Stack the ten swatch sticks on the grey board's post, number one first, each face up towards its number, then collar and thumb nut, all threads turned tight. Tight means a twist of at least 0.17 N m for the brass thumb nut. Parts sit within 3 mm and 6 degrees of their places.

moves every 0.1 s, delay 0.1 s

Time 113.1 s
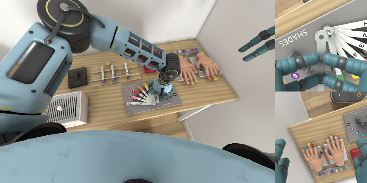C563 R596552312500600500401500511112t519434631i519566631m481566631r481434631e609499236 L529623314500600500403500524003t519509609i519491609m481491609r481509609e460534314 E506563

hold
L497499499
L495500500
L493500500
L492500501
L492500501500501500500e496495500
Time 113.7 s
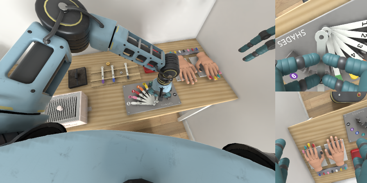C563 R596552312500600500401500511112t519434631i519566631m481566631r481434631e609499236 L528623315500600500403500523003t519509609i519491609m481491609r481509609e459534315 E506563

L493501501e497497500
L495502500
L497503499
L499504499
L499505499
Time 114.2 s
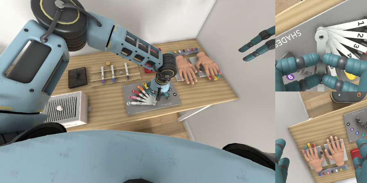C563 R596551312500600500401500511112t519434631i519566631m481566631r481434631e609499236 L526624315500600500403500524003t519509609i519491609m481491609r481509609e458533315 E506563

L499507499
L499510499
L499514499
L499516499
L499515499
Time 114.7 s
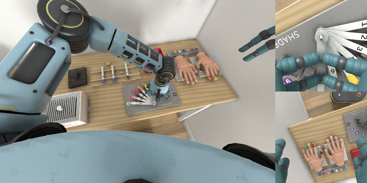C563 R596551312500600500401500511112t519434631i519566631m481566631r481434631e609499236 L526628315499600500403500524003t519509609i519491609m481491609r481509609e459535315 E506563

L499511499m500504497r500497499
L499507499
hold
hold
hold
Lt500499499i500502498m500502498r500498499
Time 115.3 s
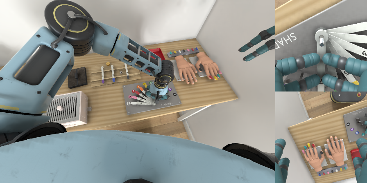C563 R596551312500600500401500511112t519434631i519566631m481566631r481434631e609499236 L526631315500600500403500524003t519509609i519491609m481491609r481509609e460537315 E506563

Lt500500499i500499500m500500501r500501500
Lt500502500i500498500m500498500r500502500
Lt500505500i500495500m500495500r500505500
hold
hold
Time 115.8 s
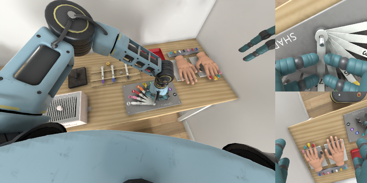C563 R596551312500600500401500511112t519434631i519566631m481566631r481434631e609499236 L526632315499600500403500524010t519513609i519487609m481488609r481513609e460537315 E506563

hold
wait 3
L499498500
L499495499
L499489499
L499482499
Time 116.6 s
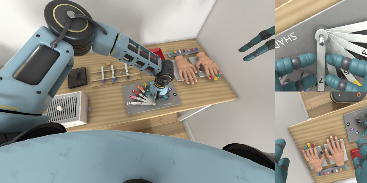C563 R596551312500600500401500511112t519434631i519566631m481566631r481434631e609499236 L526631315500600500403500524013t519514609i519486609m481486609r481514609e460537315 E506563

L496476501500503499500
L491472504500508500500
L482472511500519500500
L471477519500532500500
L458484529500547500500
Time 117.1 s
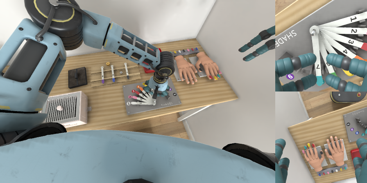C563 R596551312500600500401500511112t519434631i519566631m481566631r481434631e609499236 L523621317500600500406500535013t519514609i519486609m481486609r481514609e456532315 E506563

L447492537500561500500
L438497542500571500500
L433499545500577500500
L430500546500580500500
L429500547501581500500
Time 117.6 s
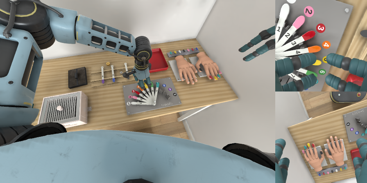C563 R596551312500600500401500511112t519434631i519566631m481566631r481434631e609499236 L499619334501600499476501597013t519514609i519486609m481486609r481514609e431533316 E506563

L429501547501581500500e452507489
L429502548501581500500
L431506546501579501500
L435512544501576501500
L443518538501566501500
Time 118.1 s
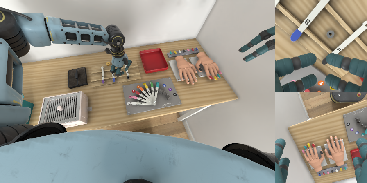C563 R596552312500600500401500511112t519434631i519566631m481566631r481434631e609499236 L475620351501600499566500575013t519514609i519486609m481486609r481514609e416536312 E506563

L453523530501554500500
L466523521501539500500
L479519512501524500500
L490512506501513500500
L496506502
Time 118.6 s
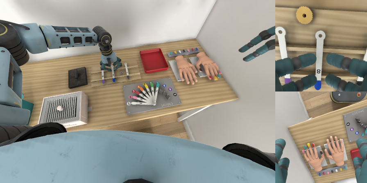C563 R596552311500600500401500511112t519434631i519566631m481566631r481434631e610499236 L460628361500600500597500523013t519514609i519486609m481486609r481514609e411543310 E506563

hold
hold
hold
L500501498
L500503497
L501507494
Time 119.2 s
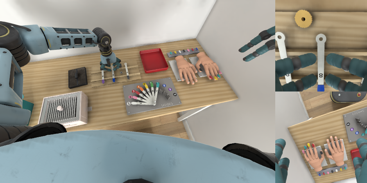C563 R596552311500600500401500511112t519434631i519566631m481566631r481434631e609499236 L460629362500600500598500520013t519514609i519486609m481486609r481514609e411544311 E506563

L501510493
L501513493
L500513495
L500511496
L500508498
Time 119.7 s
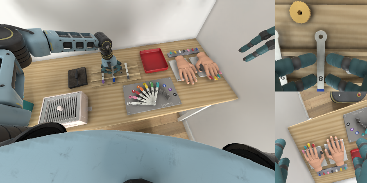C563 R596552311500600500401500511112t519434631i519566631m481566631r481434631e609499236 L460633360500600500598500520013t519514609i519486609m481486609r481514609e411545311 E506563

L500505498500499500500
hold
L499501499t500500501i500500501
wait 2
Lt500496501i500504501m500505500r500495500
hold
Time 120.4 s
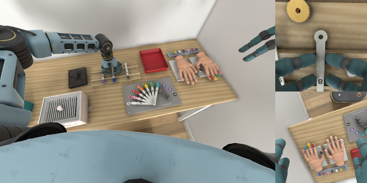C563 R596552312500600500401500511112t519434631i519566631m481566631r481434631e609499236 L460635360500600500598500520012t519514609i519486609m481486609r481514609e411546311 E506563

Lt500495500i500505500
Lt500495500i500505500m500505500r500495499
Lt500497500i500505500m500500501r500500499
Lt500500499i500501499m500501499r500498498
Lt500498498i500503497m500503497r500497498
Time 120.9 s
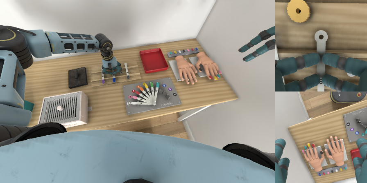C563 R596552312500600500401500511112t519434631i519566631m481566631r481434631e609499236 L460634360500600500598500520002t519509609i519491609m481491609r481509609e411546311 E506563

Lr500496498
L499499499
L499496499
L500488498
L502477498500498500500
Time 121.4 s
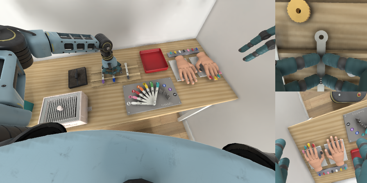C563 R596552312500600500401500511112t519434631i519566631m481566631r481434631e609499236 L460634360500600500598500520003t519509609i519491608m481491608r481509609e411546311 E506563

L509468493500492500500e499483499
L518463487500482500500e501478499
L533465477500468500500
L549471467500453500500
L562481458499441500500
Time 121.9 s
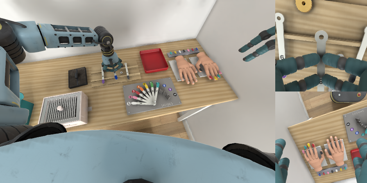C563 R596552311500600500401500511112t519434631i519566631m481566631r481434631e610499236 L465624357500600501593499535003t519509609i519491608m481491608r481509609e411540310 E506563

L571489452499432500500
L575495449499427500500
L577498447500424500500e557489514
L578499447500423500500
L578500447500423500500
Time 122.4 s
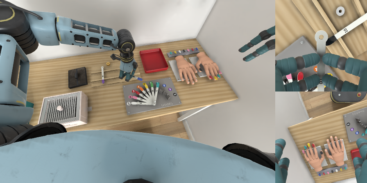C563 R596552312500600500401500511112t519434631i519566631m481566631r481434631e609499236 L491619339500600500532500595003t519509609i519491608m481491608r481509609e425535315 E506563

L577500447500425499500
L574502449500427499500
L566505454500435499500
L555509462499446499500
L539511472500460499500
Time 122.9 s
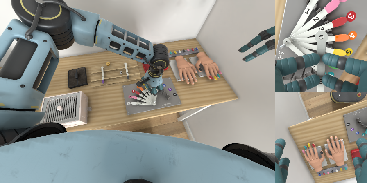C563 R596552312500600500401500511112t519434631i519566631m481566631r481434631e609499236 L521619320499600501439499579003t519509609i519491608m481491608r481509609e452533316 E506563

L524510483500475498500
L512507491500486498500
hold
hold
hold
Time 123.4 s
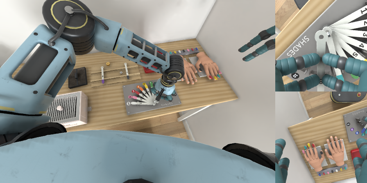C563 R596552312500600500401500511112t519434631i519566631m481566631r481434631e609499236 L531623312500600500414500551003t519509609i519491608m481491608r481509609e462535314 E506563

L499500499500500500500
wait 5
L498499500
hold
hold
Lt500498498m500503499r500496497
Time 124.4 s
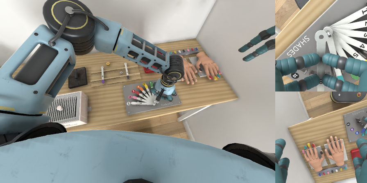C563 R596552312500600500401500511112t519434631i519566631m481566631r481434631e609499236 L531623313500600500414500551003t519509609i519491608m481491608r481509609e462535314 E506563

L499500499
hold
hold
L497500500
L496499501
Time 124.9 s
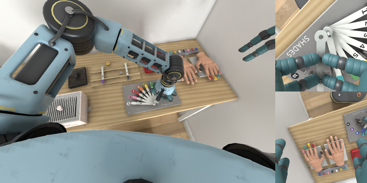C563 R596552312500600500401500511112t519434631i519566631m481566631r481434631e609499236 L531623313500600500414500551003t519509608i519490609m481490609r481509609e462535314 E506563

L494499502
L493500503
L493501502
L494501502
L495502501
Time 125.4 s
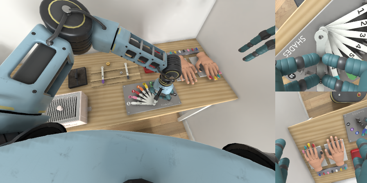C563 R596552312500600500401500511112t519434631i519566631m481566631r481434631e609499236 L530623314500600500414500551003t519509608i519490609m481490609r481509608e461535315 E506563

L497502500
L498504499
L499505499
L499507499
L499509499
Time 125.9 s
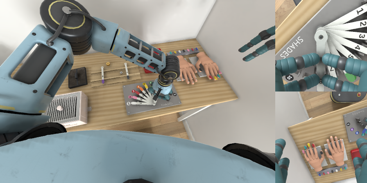C563 R596552312500600500401500511112t519434631i519566631m481566631r481434631e609499236 L529625314500600500414500551003t519509608i519490609m481490609r481509608e460536315 E506563

L499513499
L499515499
L499513499
L499510499t500499500m500504497r500497498
L499506499
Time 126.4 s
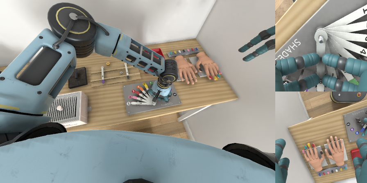C563 R596552312500600500401500511112t519434631i519566631m481566631r481434631e609499236 L529630314500600500414500551003t519509608i519490609m481490609r481509608e461539315 E506563

hold
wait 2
Lm500503498r500497498
Lt500500499i500501499m500501499r500499499
Lt500501500i500499500m500499500r500501500
Lt500504500i500496500m500496500r500504500
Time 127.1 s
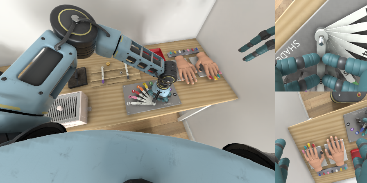C563 R596552312500600500401500511112t519434631i519566631m481566631r481434631e609499236 L529631314500600500414500551003t519509608i519491608m481491609r481509609e462539315 E506563

Lt500504500i500495500m500495500
Lt500504500r500504500
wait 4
L499499499
L499495499
L499491499
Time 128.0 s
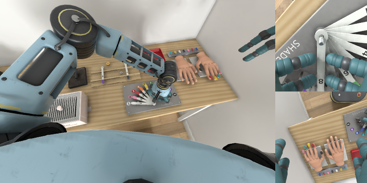C563 R596552312500600500401500511112t519434631i519566631m481566631r481434631e609499236 L529631314500600500414500551013t519514609i519486608m481486609r481514609e461539315 E506563

L498482500500501500500
L496475500500502500500
L489471505500508500500
L478472510500516500500
L462479519500530500500
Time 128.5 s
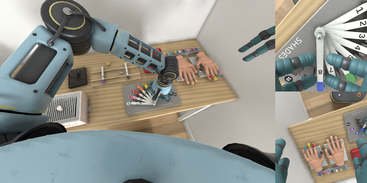C563 R596552312500600500401500511112t519434631i519566631m481566631r481434631e609499236 L528624314500600500415500553013t519514609i519486608m481486609r481514609e459535315 E506563

L446486527500542500500
L433493534500553500500e438494503
L424497539500560500500
L419499541500565500500
L416500542500567501500
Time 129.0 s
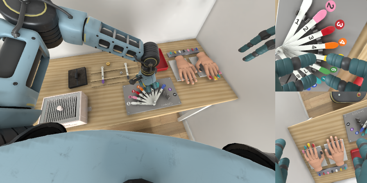C563 R596552312500600500401500511112t519434631i519566631m481566631r481434631e609499236 L508619325501600500456500590013t519514609i519486608m481486609r481514609e439532316 E506563

L415501542500567501500
L414501542501567501500
L414502542501567501500
L415502542501567501500e452509477
L417507541500565501500e463509480
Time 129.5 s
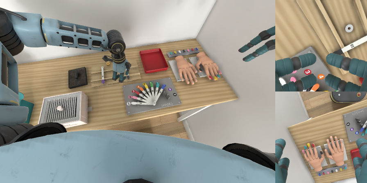C563 R596552312500600500401500511112t519434631i519566631m481566631r481434631e609499236 L476619342501600500543500590013t519514609i519486608m481486609r481514609e413534310 E506563

L422513539500562501500
L433521533500552501500
L447525526501542500500
L464524517501528500500
L479518509501516501500
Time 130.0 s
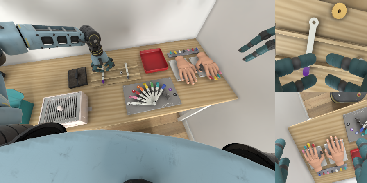C563 R597552312500600500401500511112t519434631i519566631m481566631r481434631e610499236 L447625357501600499596499530013t519514609i519486608m481486609r481514609e401540304 E506563

L490511504
L496505501501503501500
hold
hold
L500500499500500500500
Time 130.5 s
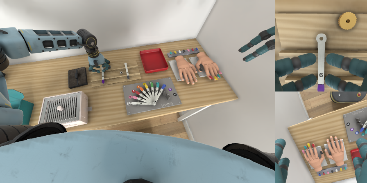C563 R596552311500600500401500511112t519434631i519566631m481566631r481434631e609499236 L443629359500600500598500520013t519514609i519486608m481486609r481514609e400542304 E506563

hold
L500500499
L500501498
L500503497
L500507495
L501510494
L501512494
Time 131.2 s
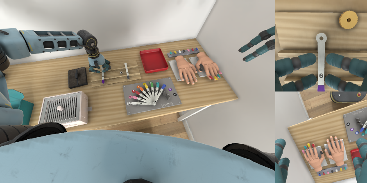C563 R596552312500600500401500511112t519434631i519566631m481566631r481434631e609499236 L443630359500600500598500520013t519514609i519486608m481486609r481514609e401542304 E506563

L501513495
L500511496
L500508498
L500504499
L500502499
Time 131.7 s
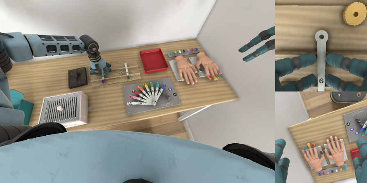C563 R596552312500600500401500511112t519434631i519566631m481566631r481434631e609499236 L444635357500600500598500520013t519514609i519486608m481486609r481514609e401544304 E506563

Lt500500501i500500501
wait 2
L499501499t500496501i500504501m500505500r500495500
hold
Lt500496501i500504501
Lt500496500i500504500m500505500r500495500
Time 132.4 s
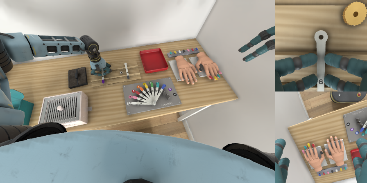C563 R596552312500600500401500511112t519434631i519566631m481566631r481434631e609499236 L444635357500600500598500520005t519510609i519489609m481489609r481510609e401544305 E506563

Lt500495500i500505500m500500501r500500501
Lt500499499i500502499m500502499r500498499
Lt500498498i500504497m500504497r500496497
hold
L499500499
L499497499
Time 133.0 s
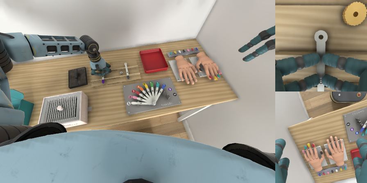C563 R596552312500600500401500511112t519434631i519566631m481566631r481434631e609499236 L444635358500600500598500520003t519509609i519490609m481491609r481509609e401544305 E506563

L500490499500499500500
L501480499
L506471496500496500500
L514465491500490500500
L527466485500482500500e503481500
